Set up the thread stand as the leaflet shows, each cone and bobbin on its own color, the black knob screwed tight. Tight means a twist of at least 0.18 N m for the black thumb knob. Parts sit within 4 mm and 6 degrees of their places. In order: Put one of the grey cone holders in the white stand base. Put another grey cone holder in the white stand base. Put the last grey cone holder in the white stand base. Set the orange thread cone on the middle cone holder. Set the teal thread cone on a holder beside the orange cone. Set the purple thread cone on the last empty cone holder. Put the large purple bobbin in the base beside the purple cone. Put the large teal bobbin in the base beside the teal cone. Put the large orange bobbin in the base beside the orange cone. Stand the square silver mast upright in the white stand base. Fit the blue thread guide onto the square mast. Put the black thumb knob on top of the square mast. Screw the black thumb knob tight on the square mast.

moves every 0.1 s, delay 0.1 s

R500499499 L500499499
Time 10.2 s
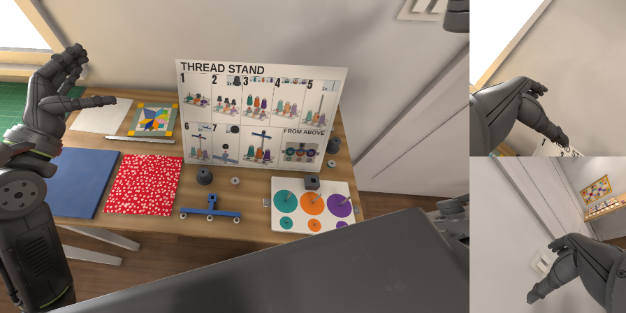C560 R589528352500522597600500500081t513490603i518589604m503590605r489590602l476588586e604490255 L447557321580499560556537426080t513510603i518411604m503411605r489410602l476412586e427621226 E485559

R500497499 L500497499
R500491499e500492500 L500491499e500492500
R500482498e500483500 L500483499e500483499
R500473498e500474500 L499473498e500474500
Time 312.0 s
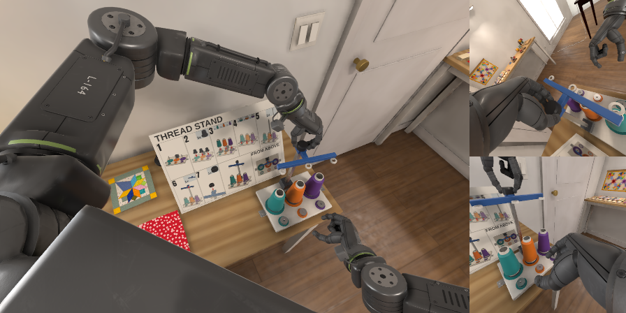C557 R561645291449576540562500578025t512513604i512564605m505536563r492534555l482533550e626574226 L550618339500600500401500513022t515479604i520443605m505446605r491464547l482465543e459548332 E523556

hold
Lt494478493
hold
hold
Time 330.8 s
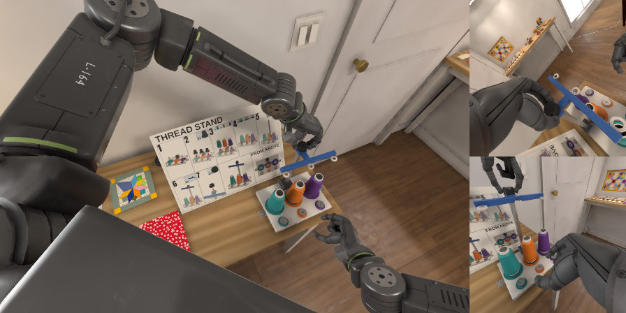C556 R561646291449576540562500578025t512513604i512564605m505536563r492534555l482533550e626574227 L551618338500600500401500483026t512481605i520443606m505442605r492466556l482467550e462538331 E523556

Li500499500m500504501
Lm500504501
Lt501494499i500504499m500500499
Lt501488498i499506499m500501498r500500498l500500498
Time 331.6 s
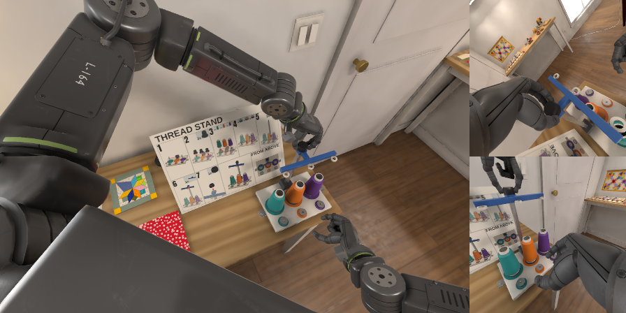C556 R561646291449576540562500578025t512513604i512564605m505536563r492534555l482533550e626574227 L551618338500600500402500483024t512480605i520443605m505443605r492466553l482467548e462538331 E523556

L498500501500491500500t501492498r500500498l501499498
L498499501501489500500r500500498l500500498
L498500501501489500500r500500498
L498499500501489500500t501493499i499504499m500502499l500500499
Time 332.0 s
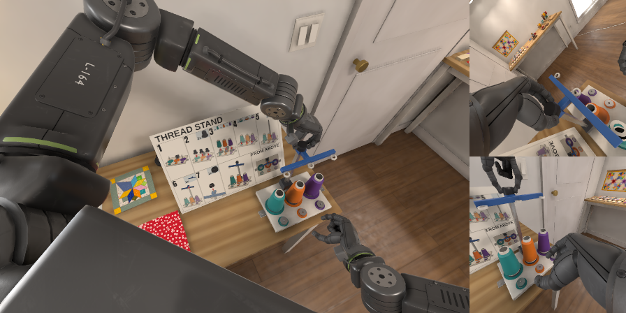C556 R561646292449576540562500578025t512513604i512564605m505536563r492534555l482533550e626574227 L550618339499600500403499474023t512480604i520444606m505444605r492466551l482466546e462538332 E523556

Lt501498500i500501500m500501500r500500501l501500500
Lt501501500i500499500m500499500l500500501
L499500499500498500500t501501500i500498500m500499500
Lt501502500i500498500m500498500
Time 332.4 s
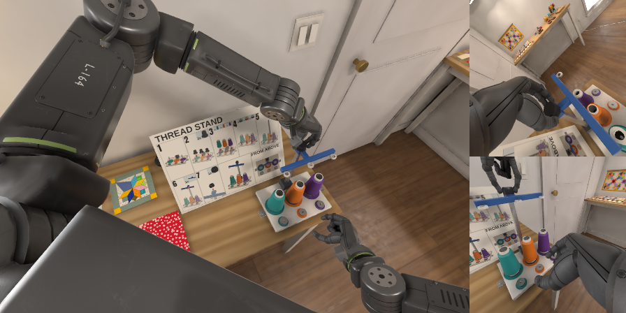C556 R561646292449576540562500578025t512513604i512564605m505536563r492534555l482533550e626574227 L550618339499600500406499466026t511482604i521443606m505442605r492467552l482467546e461539332 E523556

Lt501502500i500497500m500498500
L499499500t501505500i500493500m500494500
Lt501506500i500491500m500492500r500500502l500500501
Li499493500r500500503l501501502
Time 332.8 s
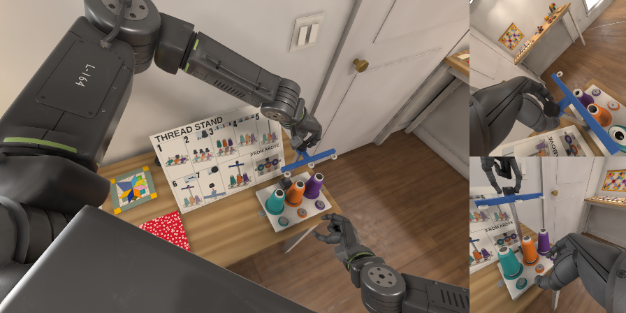C556 R561646291449576540562500578025t512513604i512564605m505536563r492534555l482533550e626574227 L550618339499600500406499466033t512484604i521438606m505439605r492467552l482467547e462540332 E523556

hold
Ll500501502
Lr500500501
Ll500500501
Li500501500
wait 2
L498487499498496497500
L498472499496492495500e490487498
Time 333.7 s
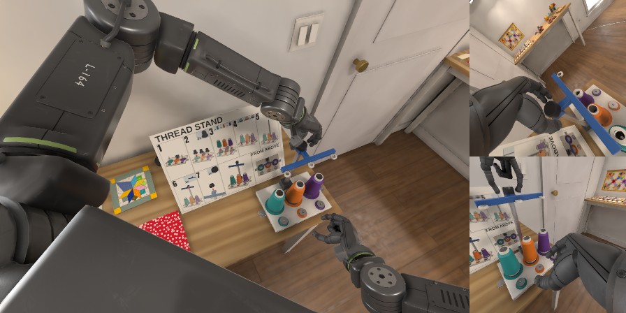C556 R561646291449576540562500578025t512513604i512564605m505536563r492534555l482533550e626574227 L550618339499600500406499466042t512488604i520434606m505433605r492467555l482468550e461539332 E523556

L498454500494487492500e483480497
L497444500492483491500e480478496
L497446500491480490500e479481496
L497455499490479490500
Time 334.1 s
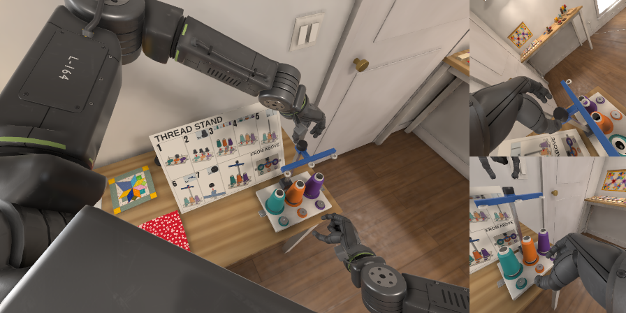C557 R561645291449576540562500578025t512513604i512564605m505536563r492534555l482533550e626574227 L550607339506600496410503456042t512488604i520434606m505433605r492467555l482468550e457534331 E523556

L497468499489479490500
L497478499489479490500
L496485499489478490500
L496489499489478490500
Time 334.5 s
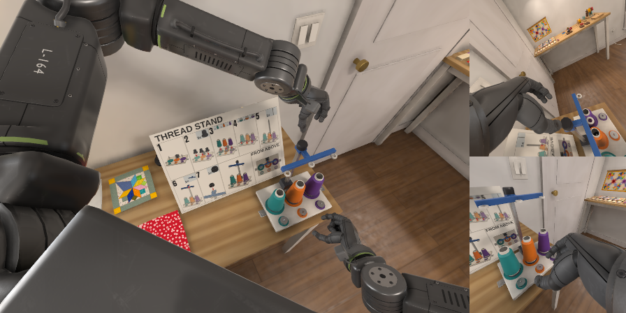C556 R561645292449576540562500578025t512513604i512564605m505536563r492534555l482533550e626574227 L550595339518598488423506437042t512488604i520434606m505433605r492467555l482468550e452532330 E523556

L496492498490478489500
L497493498490479489500
L497495498491479488500e490513501
L497496497491479488500
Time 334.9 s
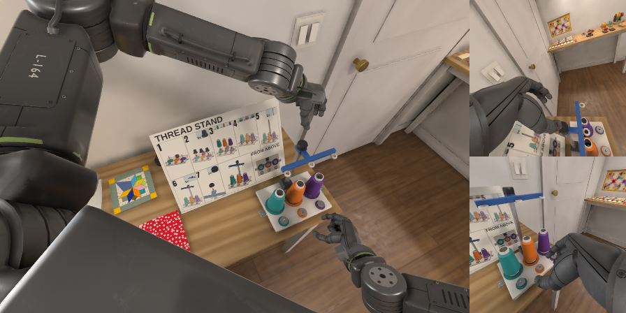C556 R561645292449576540562500578025t512513604i512564605m505536563r492534555l482533550e626574227 L550592339534592482442506419042t512488604i520434606m505433605r492467555l482468550e447536331 E523556

L497496497491479487500
L497496496491479487500
L497497496491479487500
L497497496491479487500
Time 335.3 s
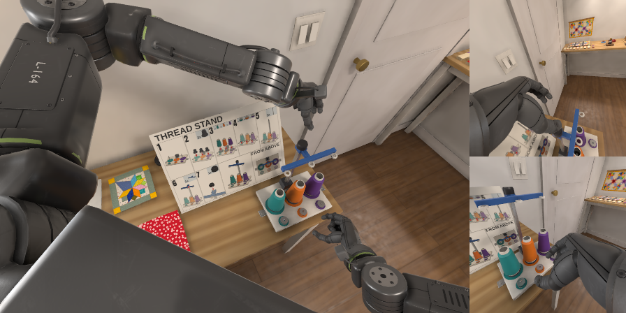C556 R561645292449576540562500578025t512513604i512564605m505536563r492534555l482533550e626574227 L550590338549585483462504408042t512488604i520434606m505433605r492467555l482468550e444541331 E523556

L498498497
L499498498496491494500
hold
hold
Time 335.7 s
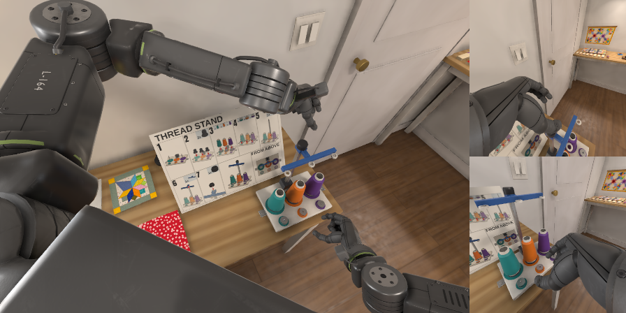C556 R561645292449576540562500578025t512513604i512564605m505536563r492534555l482533550e626574227 L550590338560579486477500403042t512488604i520434606m505433605r492467555l482468550e444544331 E523556

L499500499
hold
hold
hold
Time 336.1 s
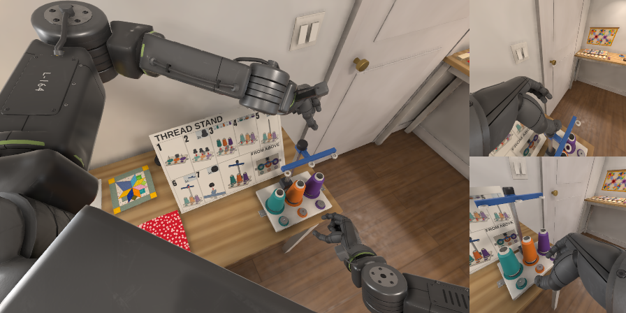C556 R561645292449576540562500578025t512513604i512564605m505536563r492534555l482533550e626574227 L550590338560579486478500403042t512488604i520434606m505433605r492467555l482468550e444545331 E523556

hold
hold
hold
hold
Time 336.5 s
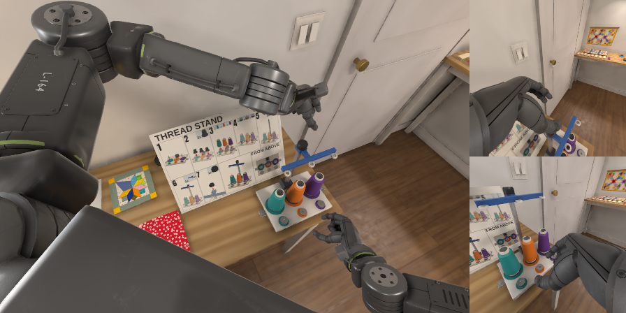C556 R561645292449576540562500578025t512513604i512564605m505536563r492534555l482533550e626574227 L550590338560579486478500403042t512488604i520434606m505433605r492467555l482468550e444545331 E523556

done
